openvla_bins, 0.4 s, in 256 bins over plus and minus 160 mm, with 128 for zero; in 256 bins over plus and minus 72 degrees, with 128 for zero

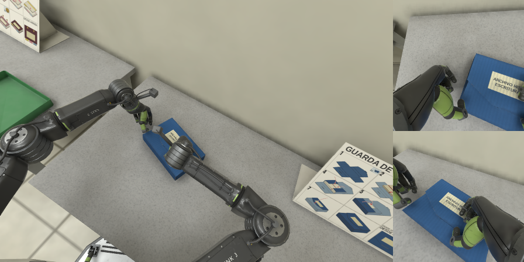R -98 78 782, -49 37 78, 57 -54 62, 18, tips 17 24 106, 17 71 107, 6 44 74, -10 40 66, -21 39 59. L -200 -8 826, 17 88 44, -2 45 -89, 28, tips 16 -17 107, 16 -77 107, 6 -44 75, -10 -40 66, -21 -39 60. Base. Camera 751, 14 -54 -83

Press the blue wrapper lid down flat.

129 127 131 128 128 128 48 128 128 128 127 127 128 128 128 128 128 128 128 128 128 128 128 128 128 128 128 128 73 128 128 128 128 128 128 128 128 128 128 128 128 128 128 128 128 128 128
